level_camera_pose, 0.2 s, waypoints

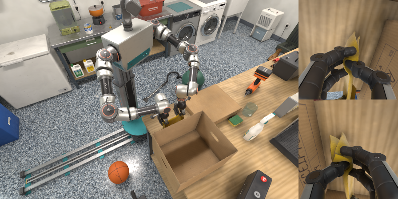R 80 1008 609, 12 98 -13, -49 18 85, 0, tips 0 -5 142, 23 -4 140, 0 13 146, -23 2 143. L 204 1007 682, 5 99 -17, 50 -17 -85, 0, tips 0 3 141, 23 4 141, 0 -15 147, -23 -3 144. Base. Camera 2015, -3 77 64, 100 3 0
R520752402512598487451518585000t500500500i500500500m500500500r500500500 L551752421505599483550483415000t500500500i500500500m500500500r500500500 B500500500

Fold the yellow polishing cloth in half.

R517758407517596479452527584000t500524484i500498499m500479492r500491495 L549758425510596475550474417000t500479486i500502499m500523491r500511494
